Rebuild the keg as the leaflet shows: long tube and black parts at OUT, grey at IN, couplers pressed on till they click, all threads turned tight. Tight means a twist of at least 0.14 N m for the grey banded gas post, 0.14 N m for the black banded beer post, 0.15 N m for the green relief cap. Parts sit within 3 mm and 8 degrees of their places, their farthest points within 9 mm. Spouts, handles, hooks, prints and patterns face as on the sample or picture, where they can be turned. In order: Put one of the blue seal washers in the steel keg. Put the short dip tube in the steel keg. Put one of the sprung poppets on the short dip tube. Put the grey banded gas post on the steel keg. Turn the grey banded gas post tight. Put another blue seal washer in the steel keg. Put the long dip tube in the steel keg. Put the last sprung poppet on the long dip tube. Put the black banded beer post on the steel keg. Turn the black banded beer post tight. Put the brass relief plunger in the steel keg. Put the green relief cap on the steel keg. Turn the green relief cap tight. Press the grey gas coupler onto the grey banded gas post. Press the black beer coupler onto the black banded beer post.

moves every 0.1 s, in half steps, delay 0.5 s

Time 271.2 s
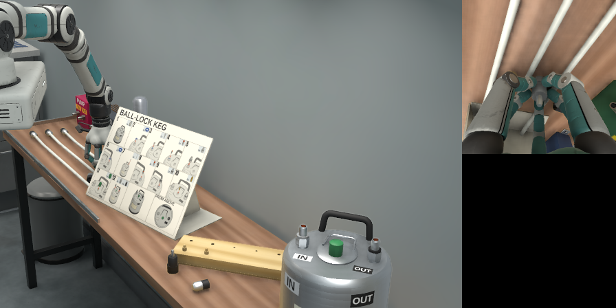C521 R394708746500600500599500514024t500481646i519494647m512517647r488516646l481494647e381574673

Rt500513492
hold
hold
R500482498
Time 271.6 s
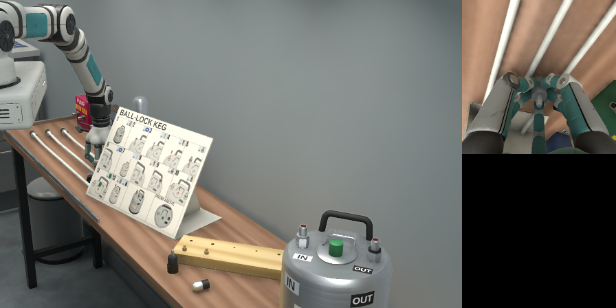C521 R394708746500600500599500514019t500483645i516495646m510514645r490514645l483495645e381574673

R498462498
R496442496500496498500
R493428491500490500500
R484414482500486500500
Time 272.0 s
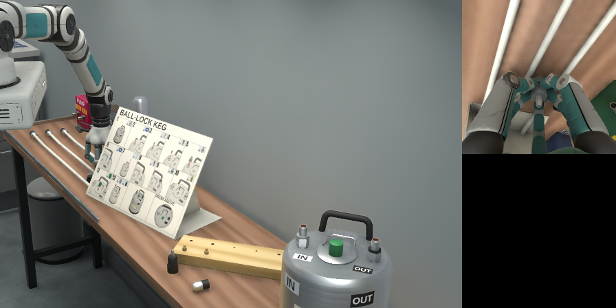C521 R394708746500600500599500514019t500483645i516495646m510514645r489514645l483495645e381574673

R477406471500486500500t500514492i479507486m488483488r513482487l520506488
R472402467500486500500
R472402467498484500500t500516490i476508483m486481485r515479484l522507485
R470402466498484500500t500519488i473509480m484479482r516477481l525507482
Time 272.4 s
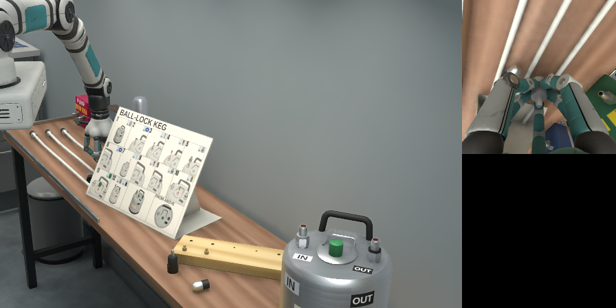C521 R393696746500600500598500518019t500483645i516495646m510514645r489514645l483495645e380562673

R470402464498484500500m484478481r517476480l526508482
R476404459498484500500i472509480
R487406454498486502500
R500412444498486502500
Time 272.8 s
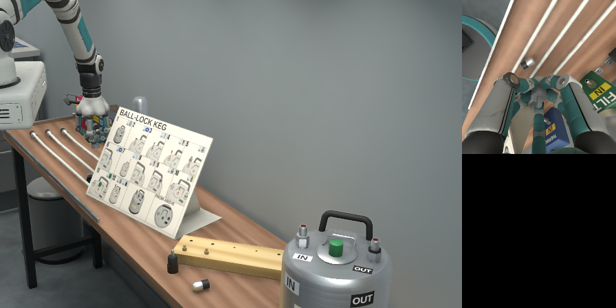C521 R387673738500600501595499530019t500483645i516495645m510514645r490514645l483495645e377538669

R516422433500484500500
R535438425500484500500
R551452423498486500500
R561468422498486500500
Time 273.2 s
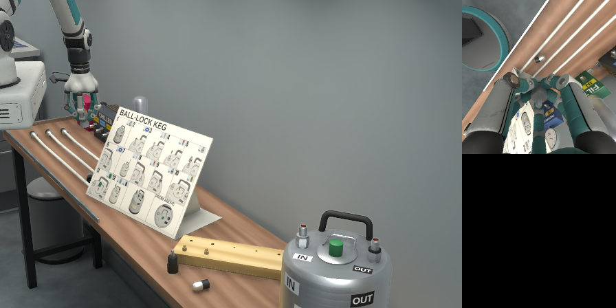C521 R382654731500600501592500540018t500483645i516495645m510514645r490514645l483495645e374518660

R567480421498484500500
R571488421498484500500t500517490i475508483m486481485r515479483l523507485
R573490424500484500500t500519488i474508481m485480483r516477481l524507483
R573490424500486500500i472509480m484479482r517476480l526508482
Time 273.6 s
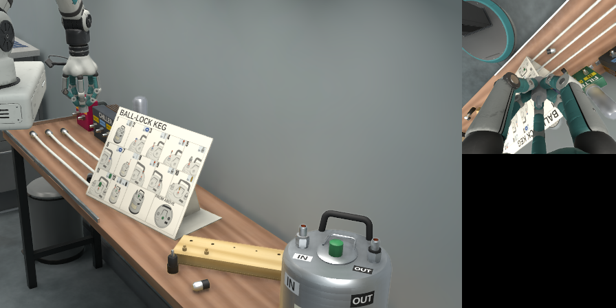C521 R389640715500600501586499551018t500483645i516495645m510514645r490514645l483495645e377502646

R571490423498486500500t500517490i475508483m486481485r515478483l523507485
R571490423498484498500t500519488i474508481m485480483r516477481l524507483
R571490423500484498500t500520487i472509479m484479482r517476479l526508482
R571490421500484500500
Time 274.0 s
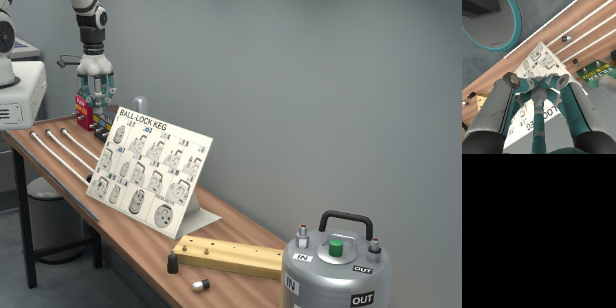C521 R405637698500600501579500561019t500483645i516495645m510514645r490514645l483495645e383495636

R571490423498484500500t500517489i475508482m486481485r515478482l523507485
R571490423498486498500t500519488i474508481m485480483r516477481l524507483
R571490423500486498500i472509479m484479482r517476479l526508482
R571490423500484498500
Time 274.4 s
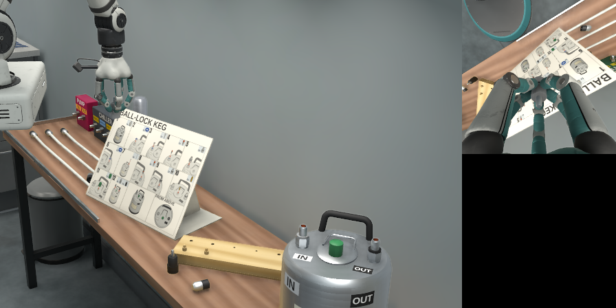C521 R421635681500600501572500570018t500483645i516495645m510514645r490514645l483495645e390491627

R571490423498484498500
R571488423498484500500
R571488423498484500500
R571490423498486498500
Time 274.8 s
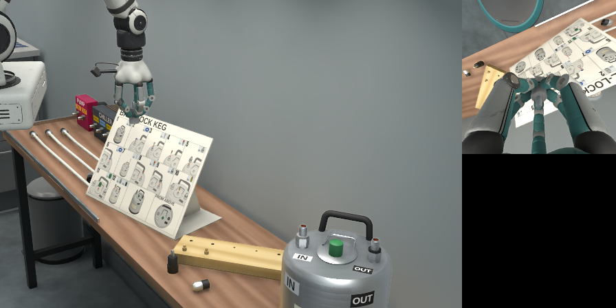C521 R438633664500600501563500578018t500483645i516495645m510514645r490514645l483495645e396489618

R571490423500486498500
R571490421500484500500
R571490421498484500500
R571490423498486498500
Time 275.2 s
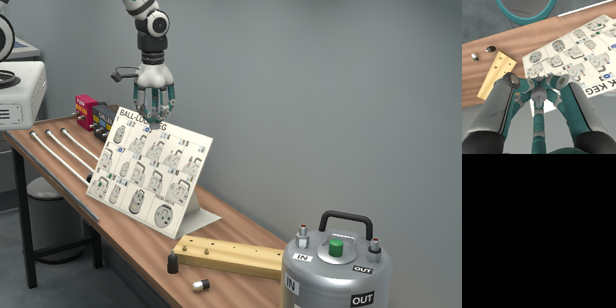C521 R454631647499600500553500585018t500483645i516495645m510514645r490514645l483495645e402489611

R569490423500486498500
R569490423500484498500t500518489i475508482m487481485r515478482l522507485
R571490423498484500500t500519488i473508481m486480484r516477481l524507484
R571490425498484500500t500518489i475507482m487481485r515478482l522507485
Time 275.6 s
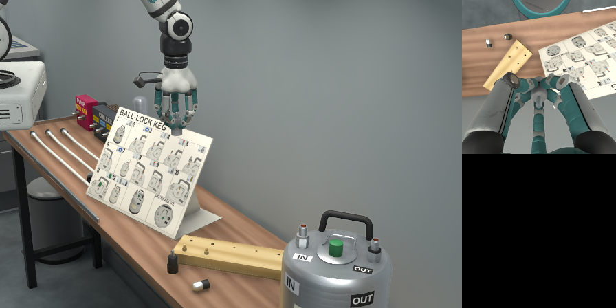C521 R470630630499600501542500591018t500483645i516495645m510514645r490514645l483495645e408491604

R569490425500486498500t500515491i478507485m488484488r514480485l520506488
R560490430500488498500i479506486m489485489r513481486l519506489
R553492440498488500500t500514492i480506487m490486490r512482487l517505490
R544492453498490500500
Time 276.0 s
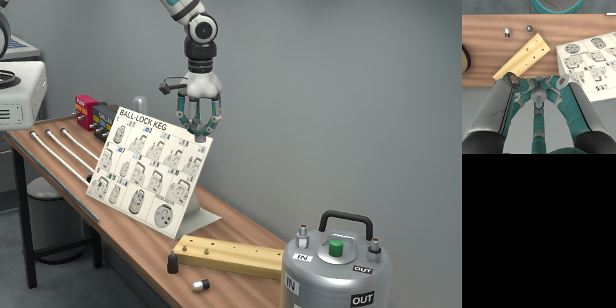C521 R489627611499600500530500595018t500483645i516495645m510514645r490514645l483495645e415494597

R532494461500492498500
R523496472
R514496481500498500500
R505496492498498500500
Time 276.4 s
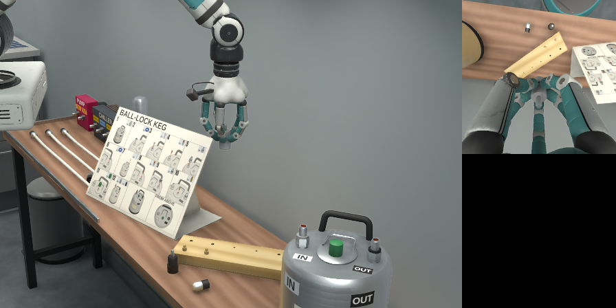C521 R501626598499600500521500598019t500483645i516495645m510514645r489514645l483494645e422499591

R500498498
hold
hold
hold
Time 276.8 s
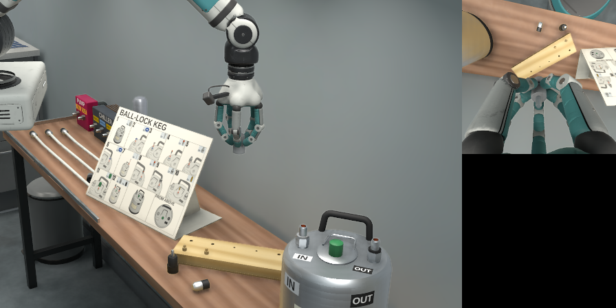C521 R507625592499600501517499599019t500483645i516495645m510514645r489514645l483494645e426501588

hold
hold
hold
B501497500
B503489500
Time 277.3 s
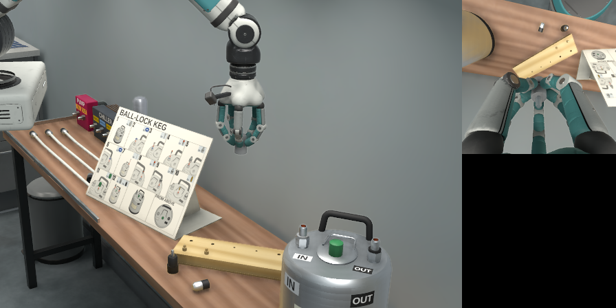C521 R507625592500600500516500599019t500483645i516495645m510514645r489514645l483494645e426501589

B506478500
R499500492502500500500 B509467500
B512457500
B514449500
B515443500
B516440500
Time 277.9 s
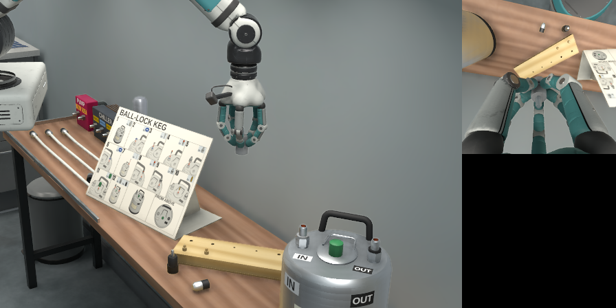C521 R509625588500600499516501599019t500483645i516495645m510514645r489514645l483494645e428501584

B517439500
B516440500
B515444500
Rm490487491 B514449500
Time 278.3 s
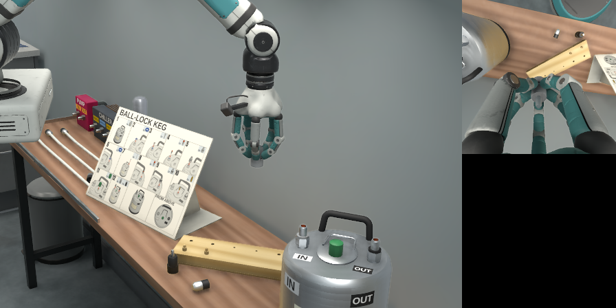C521 R519626567500600500517500599019t500483645i516495645m510514645r489514645l483494645e437501563

B512457500
B509466500
B506476500
B504487500
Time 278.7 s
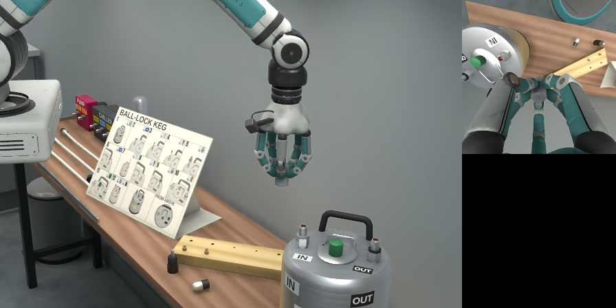C521 R531626542500600500516500599019t500483645i516495645m510514645r489514645l483494645e449501539

hold
hold
hold
hold
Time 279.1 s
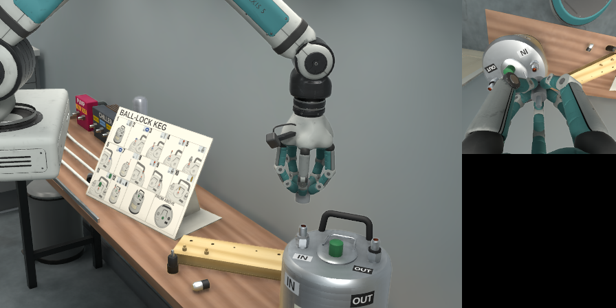C521 R538626526500600501516500599019t500483645i516495645m510514645r489514645l483494645e456501524

hold
R499520494
R497540492
R497550494
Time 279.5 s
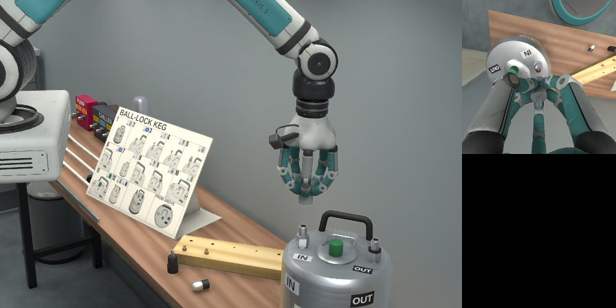C521 R538625527500600500516500599019t500483645i516495645m510514645r489514645l483494645e457501523

R496548496
R496538496
R496528498
R498524498
